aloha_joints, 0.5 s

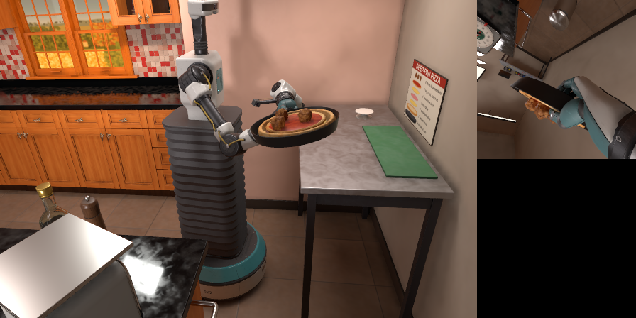R joints 37 23 98 -47 -89 -124, 463 -550 377, 15 -90 41, 26 -37 -89, 29, tips 16 35 121, 22 79 125, 4 80 125, -12 79 122, -28 75 109. Torso joints 400. Base. Camera 580 -1508 740, -25 85 -46, 97 25 -5
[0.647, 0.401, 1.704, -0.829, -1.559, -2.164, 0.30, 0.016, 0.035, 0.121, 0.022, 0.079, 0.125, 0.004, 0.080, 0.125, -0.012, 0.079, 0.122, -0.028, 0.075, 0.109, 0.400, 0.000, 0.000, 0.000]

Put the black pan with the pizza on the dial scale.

[0.639, 0.404, 1.706, -0.844, -1.539, -2.150, 0.15, 0.017, 0.044, 0.119, 0.020, 0.057, 0.120, 0.004, 0.065, 0.121, -0.012, 0.075, 0.121, -0.028, 0.073, 0.109, 0.400, 0.015, -0.016, -0.058]
